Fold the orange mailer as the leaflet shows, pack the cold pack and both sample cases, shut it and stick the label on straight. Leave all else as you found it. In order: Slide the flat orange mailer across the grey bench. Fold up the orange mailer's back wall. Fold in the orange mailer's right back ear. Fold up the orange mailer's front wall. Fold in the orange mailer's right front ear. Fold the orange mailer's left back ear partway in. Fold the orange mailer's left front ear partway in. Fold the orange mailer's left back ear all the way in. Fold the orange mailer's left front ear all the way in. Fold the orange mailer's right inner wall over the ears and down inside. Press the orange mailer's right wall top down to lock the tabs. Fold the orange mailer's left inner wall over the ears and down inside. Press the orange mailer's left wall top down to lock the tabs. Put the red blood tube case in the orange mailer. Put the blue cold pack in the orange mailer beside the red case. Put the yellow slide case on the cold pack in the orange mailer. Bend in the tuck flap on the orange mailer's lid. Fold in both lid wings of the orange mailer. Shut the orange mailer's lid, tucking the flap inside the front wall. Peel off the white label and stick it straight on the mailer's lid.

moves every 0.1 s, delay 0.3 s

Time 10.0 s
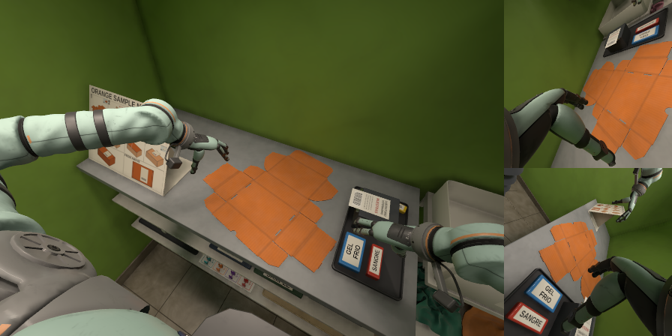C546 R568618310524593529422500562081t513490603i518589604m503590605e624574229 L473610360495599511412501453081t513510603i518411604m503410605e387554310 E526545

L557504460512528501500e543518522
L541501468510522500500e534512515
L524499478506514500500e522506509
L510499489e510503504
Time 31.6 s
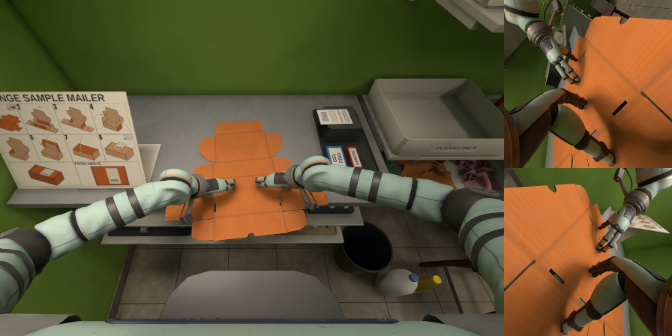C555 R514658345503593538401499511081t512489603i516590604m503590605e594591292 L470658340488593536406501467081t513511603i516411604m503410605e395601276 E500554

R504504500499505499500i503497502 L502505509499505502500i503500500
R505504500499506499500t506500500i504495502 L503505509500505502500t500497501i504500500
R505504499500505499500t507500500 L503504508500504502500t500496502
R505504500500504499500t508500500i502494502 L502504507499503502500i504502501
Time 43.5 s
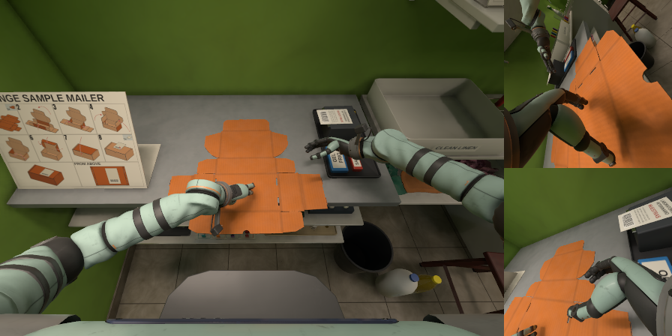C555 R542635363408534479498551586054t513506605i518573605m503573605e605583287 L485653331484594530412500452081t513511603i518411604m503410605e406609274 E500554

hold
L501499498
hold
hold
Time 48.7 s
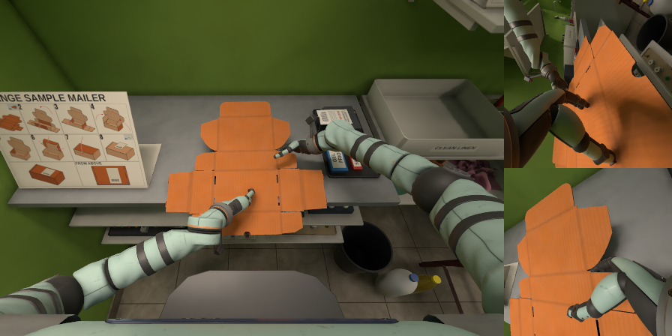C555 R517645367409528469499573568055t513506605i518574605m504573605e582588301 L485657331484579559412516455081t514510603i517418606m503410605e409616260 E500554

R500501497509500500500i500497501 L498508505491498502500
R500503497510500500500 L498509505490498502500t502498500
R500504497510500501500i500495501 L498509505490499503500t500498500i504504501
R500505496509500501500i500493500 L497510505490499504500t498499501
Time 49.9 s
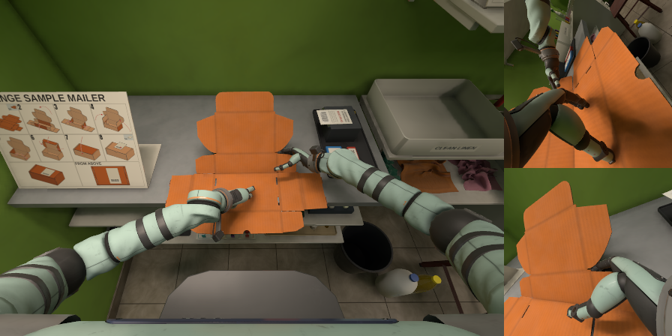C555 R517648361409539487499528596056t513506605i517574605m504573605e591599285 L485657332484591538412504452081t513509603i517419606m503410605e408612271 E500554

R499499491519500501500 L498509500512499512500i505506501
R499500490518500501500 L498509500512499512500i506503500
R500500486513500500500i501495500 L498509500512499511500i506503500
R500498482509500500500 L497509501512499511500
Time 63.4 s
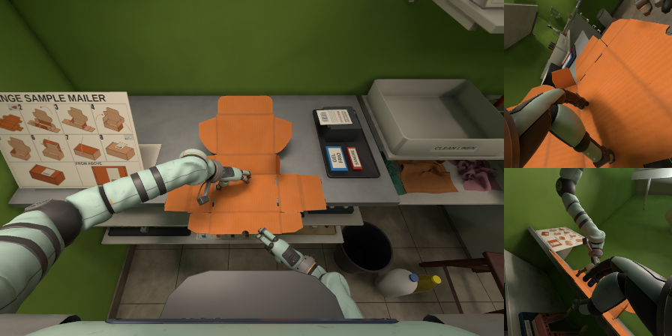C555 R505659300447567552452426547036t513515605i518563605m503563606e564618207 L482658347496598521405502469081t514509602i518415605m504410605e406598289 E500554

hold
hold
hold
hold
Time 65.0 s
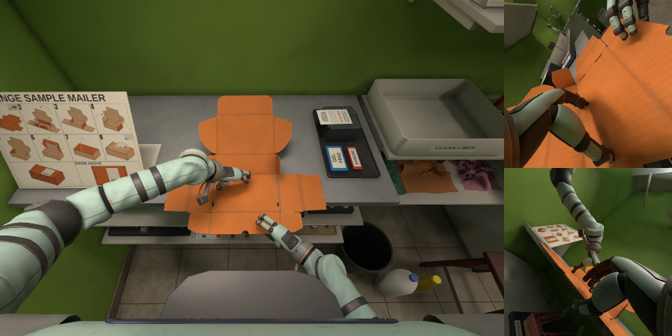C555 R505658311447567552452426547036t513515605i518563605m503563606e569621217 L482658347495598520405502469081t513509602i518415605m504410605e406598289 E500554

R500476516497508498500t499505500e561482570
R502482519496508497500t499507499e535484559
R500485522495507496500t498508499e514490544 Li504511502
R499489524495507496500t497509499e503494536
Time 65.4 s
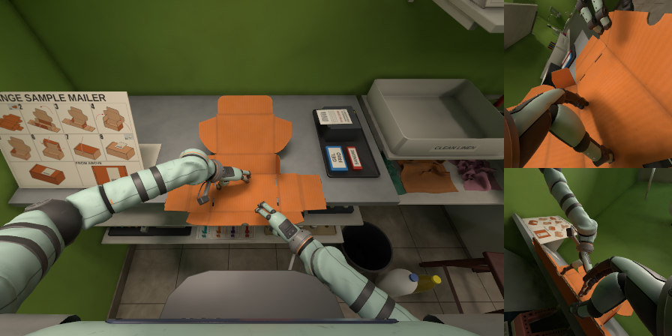C555 R505648315455571554454430555040t513510605i518563605m503563606e586619230 L482658347495598521405502469081t513508602i517415605m504410605e406598290 E500554

R499494526496507497500t496509499
R499498527496507497500t496509499
R499503527496507497500t496509499
R499507526496507498500t496509499
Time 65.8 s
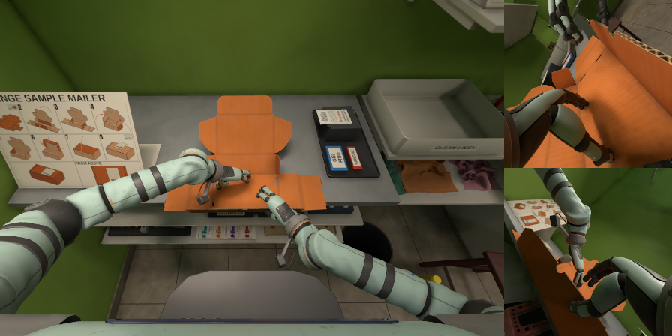C555 R505643324465577554458436565039t515512605i518563605m503563606e595614250 L482658347495598521405502469081t513508602i518415605m504410605e406598289 E500554

R499508522497505498500t496509499 Lt501498500
R500509517498503498500
R500506511
R500503505501500500500
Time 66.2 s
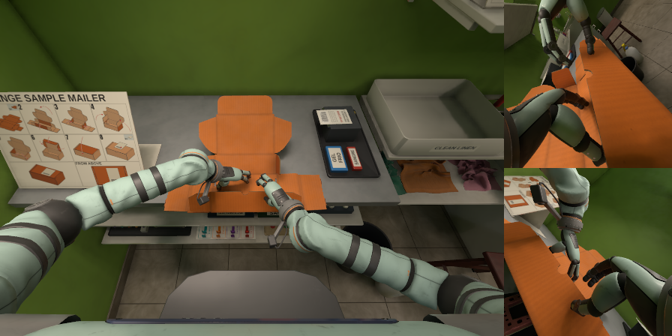C555 R505645334473581552464442572035t513516604i518563605m503563606e592614260 L482658347495598521405502469081t513508602i518415605m504410605e406598289 E500554

R500496493503497501500
R500489479504494502500t497505499e511501480
R500491469505492503500t498502500e513501472
R501496466504492503500t500502500i500499500m500498500e512501469
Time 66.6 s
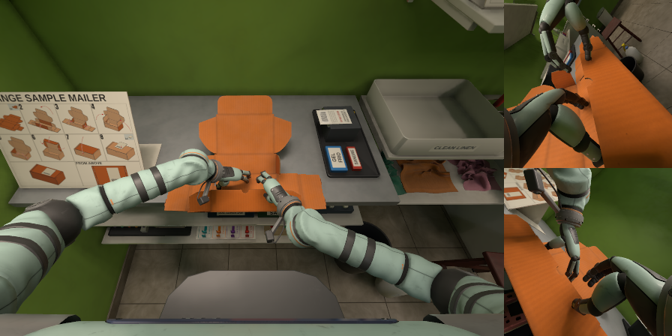C555 R505646336474582552464442573033t512517604i518563605m503563606e590614263 L482658347495598521405502469081t513508602i517415605m504410605e406598290 E500554

R503499471501493505500t500501500
R506500480498494508500t501499500
R509498492494495511500t502496501
R512495500490496512500
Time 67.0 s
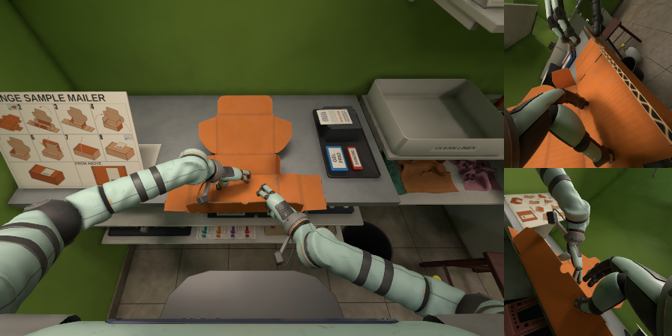C555 R506643322466578553459437566029t510521604i518563605m503562606e595613252 L482658347496598520405502469081t514508602i518415605m504410605e406598289 E500554

R513494503489497513500
R513494503489498513500
R514494503489498513500
R513494503489497513500
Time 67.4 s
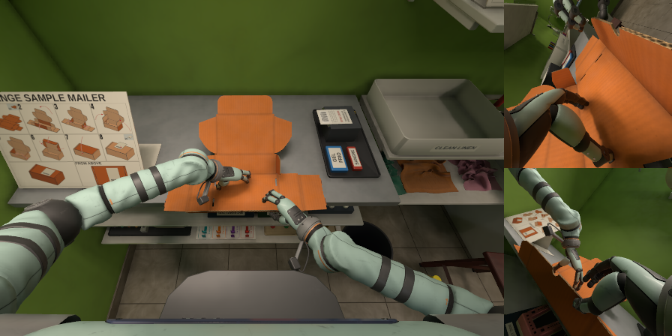C555 R510641318449576542465438570031t512518605i518562605m503561606e602610248 L482658347496598520405502469081t513508602i518415605m504410605e406598289 E500554

R513494503489497513500
R513494503488497513500
R513495503488497513500
R513495503489498513500
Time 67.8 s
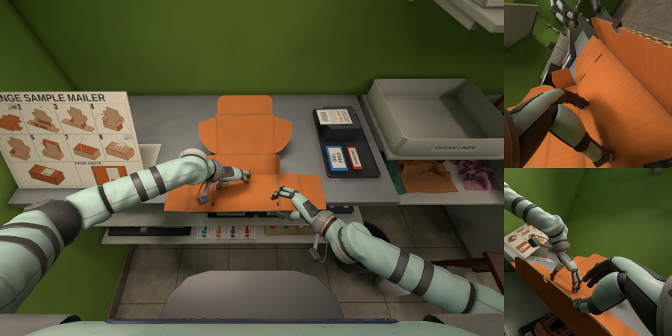C555 R515639318433570527474445579032t512518605i518562605m503561606e607606247 L482658347496598520405502469081t513508602i518415605m504410605e405598289 E500554

R512495502489498513500
R512495502489497512500e500500493
R512495503489497512500
R514497503489498512500
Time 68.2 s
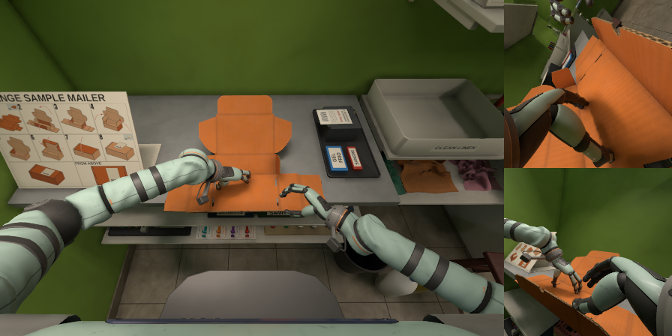C555 R520636319420558512481455587032t512518605i518562605m503561606e610603245 L482658347496598520405502469081t513508602i518415605m504410605e405598289 E500554

R520502506492499510500e495506490
R525507509495499506500e492509489
R517507506
R505502502
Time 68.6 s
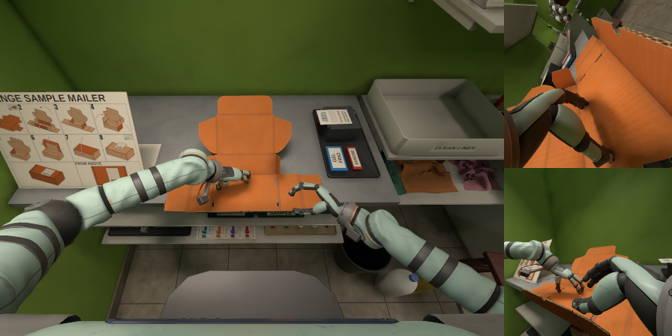C555 R527635319410544501484466593032t512518605i518562605m503561606e610603243 L482658347496598520405502469081t513508602i518415605m504410605e406598289 E500554

hold
hold
hold
R500499501
hold
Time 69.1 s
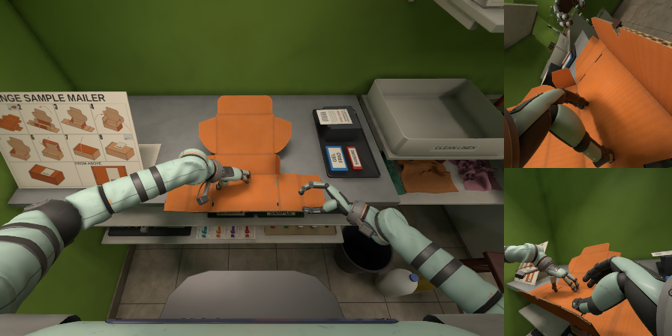C555 R532637321409541499485469594032t512518605i518562605m503561606e608605240 L482658347496598520405502469081t513508602i518415605m504410605e405598289 E500554

Li503511502
hold
hold
hold
hold
hold
Lt502498500
hold
hold
hold
hold
Lt502497501
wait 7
Li504511502
Lt502498500
hold
hold
hold
R496515500e486512495
R492529499e472523491
R492528500e472521494
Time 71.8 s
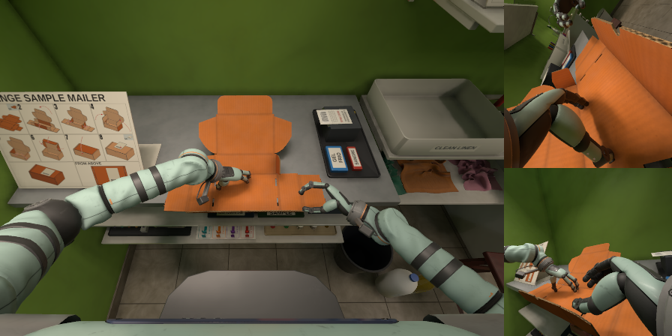C555 R533636321409541499485468594032t512518605i518562605m503561606e608605240 L482658347496598521405502469081t514509602i518415605m504410605e405598289 E500554

R494522503e479514500
R497509510502500499500
R499496516505501499500 Lt502497501
R498491518508501500500
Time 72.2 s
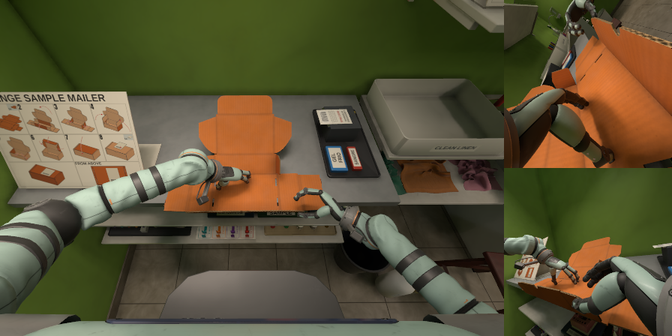C555 R530646321408540499485468594032t512518605i518562605m503561606e599612238 L482658347496598521405502469081t514509602i518415605m504410605e405598289 E500554

R495490518510501500500t500502500i500498501m500498500
R490491516511502499500t501505499i500499500
R486492512511502499500t501512498i500496499m500497499
R484494508511501499500t502516496i500493498m500496498
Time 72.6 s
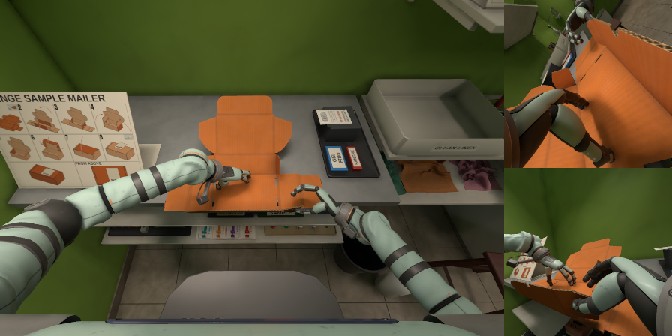C555 R529647326409541502485462591033t512516605i518562605m503561606e594615241 L482658347496598521405502469081t514509602i518415605m504410605e405598289 E500554

R482496505510500498500t501508498i500498499m500499499 Lt502498500
R482498502507495499500t501504499i500499500m500499500
R482499499503489500500t501502500i500500501m500499500
R483500496501484500500t501502500i500498500m500498500
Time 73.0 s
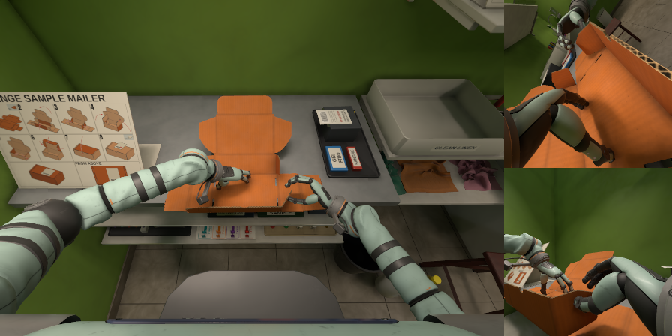C555 R524644332409540511486447583022t512523604i518558604m504558605e586619243 L482658347495598520405502469081t514508602i518415605m504410605e405598289 E500554

R483501493500482500500t501504500i500497500m500497500
R484502492500482500500t501505499i500496499m500497500
R485503490500483500500t501506499i500496499m500497500e494498520
R487504489499484500500t500506498i500495499m500497499e493499518
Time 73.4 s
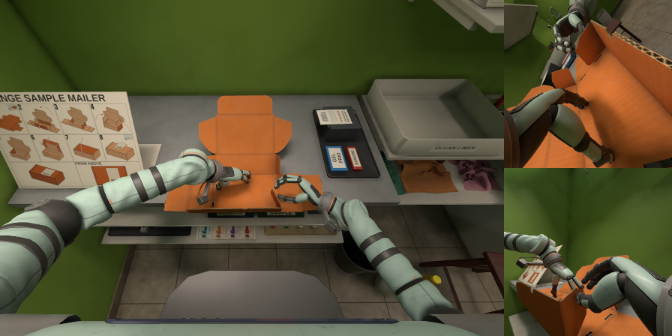C555 R516644330409541500474441576016t513528603i518556605m504557604e584620249 L482658347496598521405502469081t514508602i518415605m504410605e406598289 E500554

R489505489499484500500t500505498i499495499m500496499e494498517
R492506489500486499500t500505499i499495499m500496499e493499514
R494506491500489499500t501504499i500496499e491500509
R496504493500494500500t501505499i500496499m500497500e492500504
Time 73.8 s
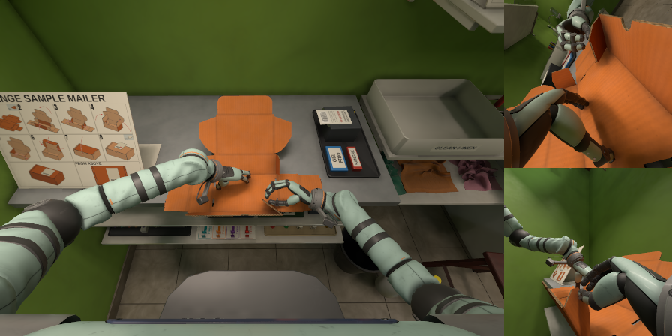C555 R510645325412540476455441567005t514535601i518552604m504553604e582618258 L482658347496598520405502469081t514508602i518415605m504410605e406598289 E500554

R498503495500497500500t500502500i500497500e496501500
Rt500494503i500502501m500501501e499501500
R500499501500501500500t499487504i500504502m500504502
R504494507500507500500
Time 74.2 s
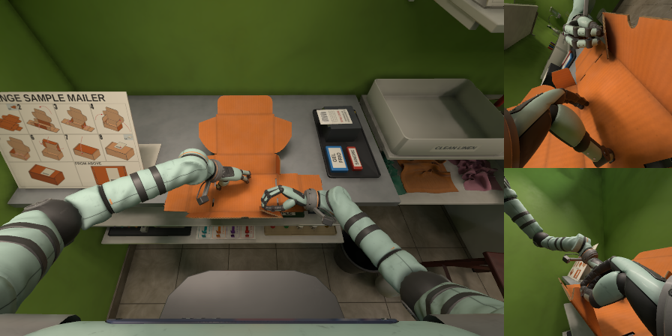C555 R507648320417540462445441559000t514539600i517548603m504549603e578618262 L482658346496598520405502469081t514508602i518415605m504410605e406598289 E500554

R508490512500513500500t499489503m500502501 Li503511502
R512489512500516500500t499492502
R515490509500518500500 L498508498
R518492507500519500500 L498500498
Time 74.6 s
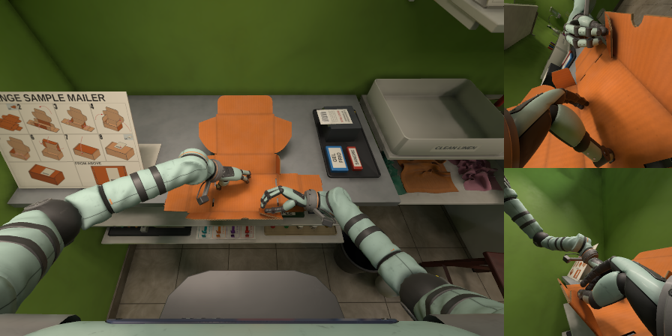C555 R507648320416541463445441560005t513533603i517551605m504551605e579619261 L482658346496598520405502469081t514509602i518415605m504410605e406598289 E500554

R520494506500518500500t500496500i500502500m500503500 L497490498498500501500t500490504i501512503m500503500
R522494503500518501500t501490500i500508500m500508500 L494481498496496497500t498485503i499510501m500509500
R522492502500516499500t501489499i500513500m500513500 L492476496494493493500t498483502i498506499m500512500
R518480505501508493500t500486499i500517500m500516500 L490475494493491490500t499490500i499502498m500512500
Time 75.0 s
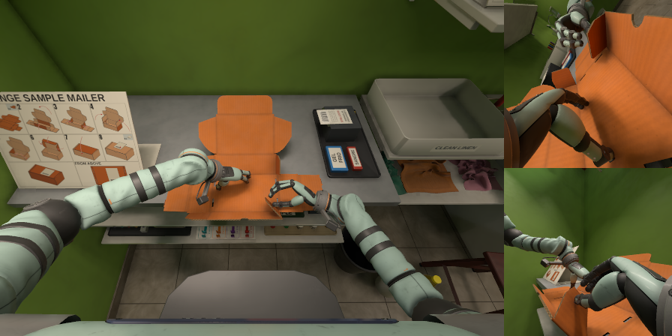C555 R514643326410541488464442573015t512524605i517552605m504552605e581620249 L481657346495598520405502469081t515507602i519417605m504410605e405597289 E500554

R512469509502499487500t500485499i500518500m500517500 L488476495492489489500t499494499i499504498m500512500
R504472511502495484500t500483500i500518500m500518500e540478525 L488478496491489488500t500501499i500502499m500511500
R497482510502494484500t500482499i500515500m500519500e534477530 L489479496491490488500t500499500i500503500m500505500
R492491508502494484500t500486499i500510500m500515500e524479530 L488478495491489488500m499500500
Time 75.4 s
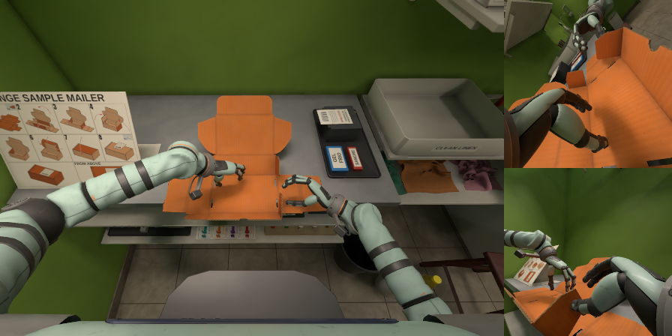C555 R523639329411545508477442579039t513513605i517564605m504564605e585620240 L479648344503599512409508460053t513491605i518429606m504422605e399594287 E500554

R488497506502495483500i500508499e517481530 L488478495491489488500t500489499i500508500m500502500
R487498505502495483500 L487481495491489488500t500499500i500501500m500502500
R487499505502494483500 L486484495491489488500
R487500506502494483500 L486487497492489488500
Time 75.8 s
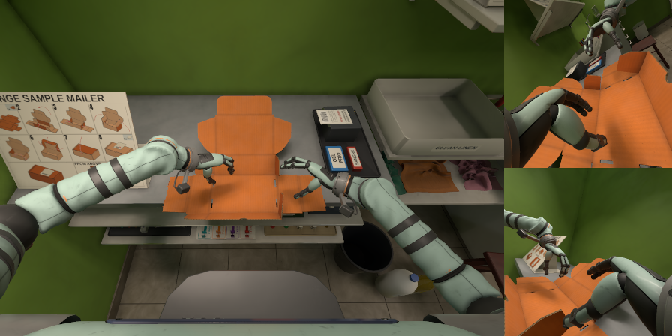C555 R523631333423563503460447575077t513495604i518584606m503584606e600610252 L474640342518598502418516446047t513490605i518431605m504431605e391591282 E500554

R487500506502495483500 L486490499492490488500
R486501506502495483500 L484494500491490488500
R485503505501495484500 L483498501491489488500
R483505505501495483500 L483501502492489488500
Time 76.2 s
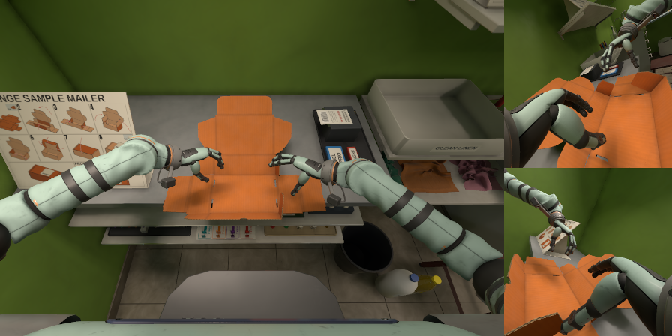C555 R518632336444583499439460568081t512489603i518589604m503590606e604603265 L469632340539592493434522428043t513488605i518433605m504432605e385589276 E500554

R481507504502494483500 L482503503492489488500
R479510503502494483500 L481505504491489488500
R478513503502495483500 L481508504491489488500
R480515503502495485500 L482509504492489488500
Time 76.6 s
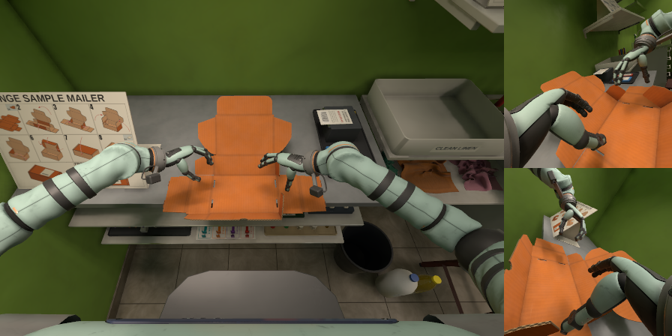C555 R512635339467595498426476562081t512489603i518589604m503590606e598600277 L462630341557582489451522416043t513488605i518433605m504432605e381590269 E500554

R483519502502496487500 L481509504492489488500
R489529500501498492500 L482508503492489488500
R496535499501499497500 L482508503491489489500
R500523498 L483508504491489489500
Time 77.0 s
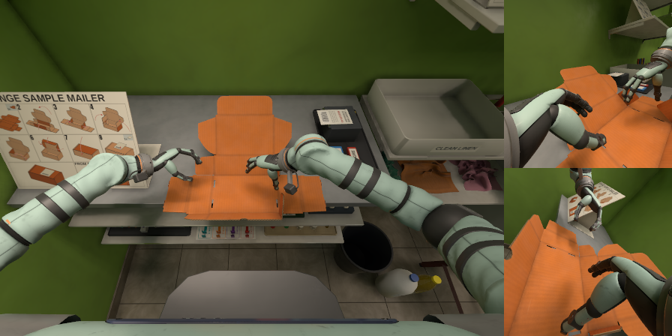C555 R504640340489599499418492556081t512489603i518589604m503590606e587599288 L455633343571570489468518407043t513488605i518433605m504432605e382594263 E500554

R501506498500500500500 L484509505491489489500
L488511507491489490500
L491513509490488492500
L497515512488488495500
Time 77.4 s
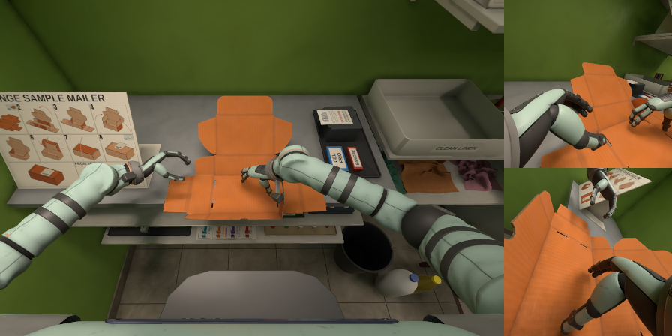C555 R501654341500600500415500553081t512489603i518589604m503590606e581602288 L446637346585552495489508401043t513488605i518433605m504432605e384599258 E500554

L501517515487489497500
L504518516486489497500
L507519517486489498500
L509518517487489499500
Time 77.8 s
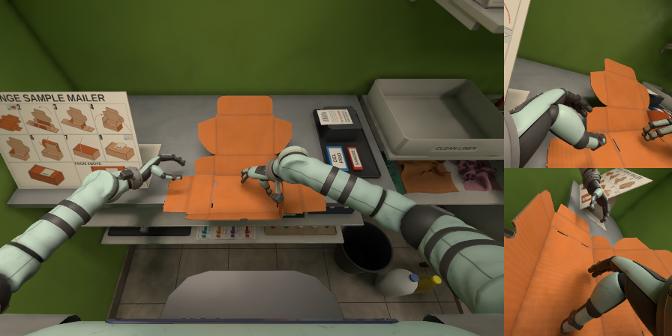C555 R501654341500600500415500553081t512489603i518589604m503590606e581602288 L442643350591540503507492401043t513488605i518433605m504432605e387602259 E500554

L509516515488490499500
L506509509492494500500
hold
hold
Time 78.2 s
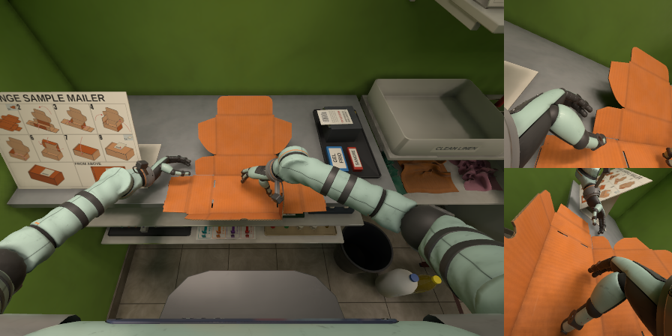C555 R501654341500600500415500553081t512489603i518589604m503590606e581602288 L444652358592538510522471407043t513488605i518433605m504432605e389600268 E500554

hold
Lm499499500
Lm499499500
hold
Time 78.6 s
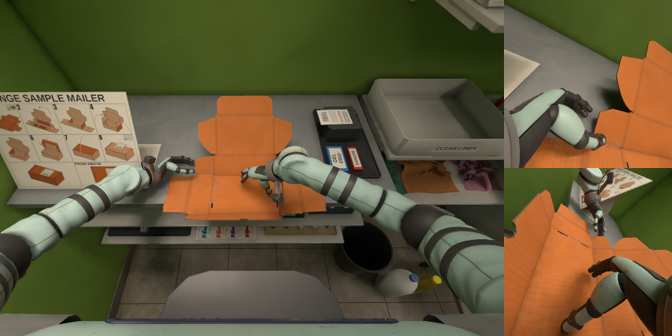C555 R500654341500600500415500553081t512489603i518589604m503590606e580602288 L445655361592538512527464411043t513488605i518433605m504433605e390598272 E500554

R500498498 Lm499498500
hold
hold
hold
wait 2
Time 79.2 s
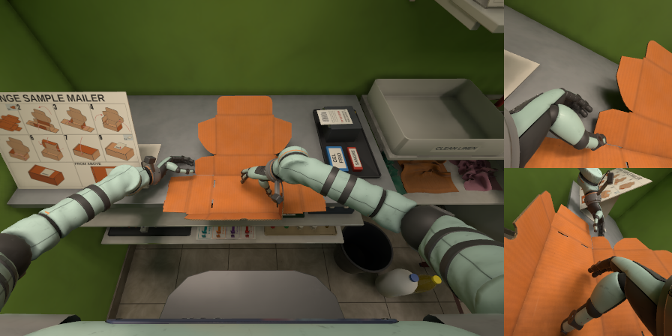C555 R500654340500600500415500553081t512489603i518589604m503590606e580603288 L445655361592538512527464410043t513489605i518433605m504433605e390598272 E500554

Lm498498501
hold
hold
Lm499498500
hold
hold
hold
hold
hold
Lm499497500
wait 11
R501500499 L501499499
R500507498 L508499498
R498514497 L515499497501500500500
R499515497 L517498496m499499500
R501512498 L515496495501501500500
R502511498 L509490490505505501500
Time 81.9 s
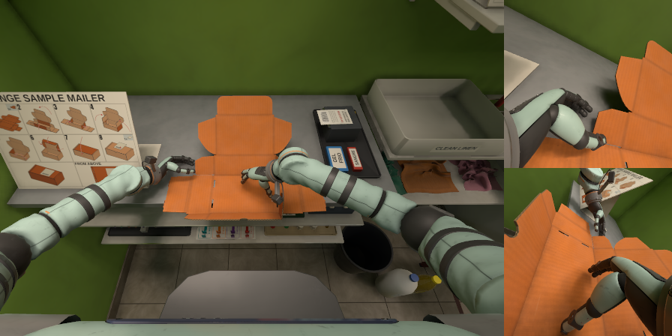C555 R500655340500600500415500553081t512489603i518589604m503590606e580603288 L447654361592538512527465410044t513489605i518433605m503431605e390598273 E500554

R501510499 L503485486510509502500m501501500
L502485486513511503500m501502500
L504487488514512502500
L509488490514512501500
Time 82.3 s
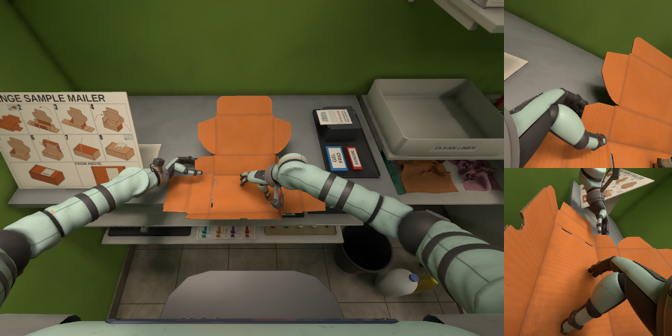C555 R499658341498600502416497553081t512489603i518589604m503590604e579605287 L452652359592539511524469408045t513489605i518433605m502430605e389597273 E500554

Rm501500502 L514490491513510501500
L520491492509506501500
Rt501502501m501500503 L524492494504502502500i500502500
L521496498500498502500e492488512
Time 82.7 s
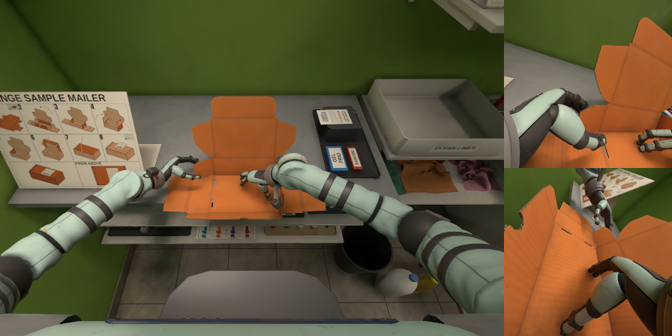C555 R500658341498600502416497554081t512488603i518589604m503590604e579605287 L454647353591541503508490401044t513489605i518431605m503432605e392604264 E500554

Rm502500503 L516499502498496503500i500502500e489480521
L518499502498497502500e488471532
L519497501498497501500i500502500m500502500e489453550
R501511499497500497500 L515502505496495504500e499444561
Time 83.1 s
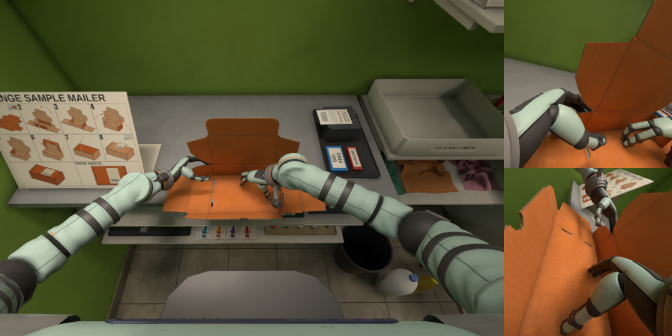C555 R499658341498600502416497554081t513489603i518589604m503589605e579605287 L463644351590543503505498400045t513489605i518431605m503431605e391604265 E500554

L517508511494493507500e517451561
Rt501503501 L518512514493493510500m500503500e526466550
Rt501504501m502502501 L518512513495494509500m500501500e528480536
L515509508497497507500e522489523
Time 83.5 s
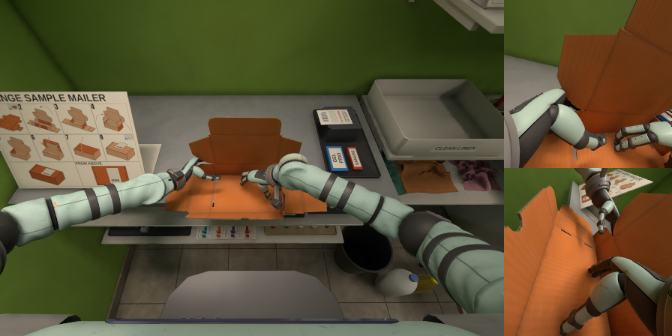C555 R500658341497600503416496554081t513488603i518589604m503589605e580605286 L471644351589545508512494401044t513489605i518432605m503431606e389587283 E500554

Rt501504501
hold
Rt502505501m503501501
L504497496501504499500i500499500
